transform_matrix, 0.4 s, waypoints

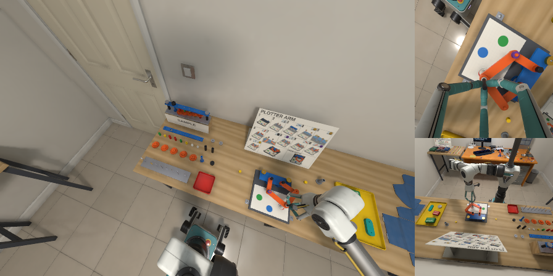R 475 -315 920, 3 2 -100, 99 11 3, 4, tips 0 -8 199, 9 6 200, -6 4 199. Base. Camera 239 22 1679, 44 24 -87, 47 -88 -1
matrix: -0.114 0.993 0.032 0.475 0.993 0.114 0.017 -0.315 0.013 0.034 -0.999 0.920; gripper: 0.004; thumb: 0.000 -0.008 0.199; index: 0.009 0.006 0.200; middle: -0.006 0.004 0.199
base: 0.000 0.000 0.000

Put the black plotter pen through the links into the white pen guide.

matrix: -0.114 0.993 0.032 0.476 0.993 0.114 0.017 -0.315 0.013 0.034 -0.999 0.915; gripper: 0.000; thumb: 0.001 0.001 0.196; index: -0.006 -0.005 0.193; middle: 0.004 0.001 0.195
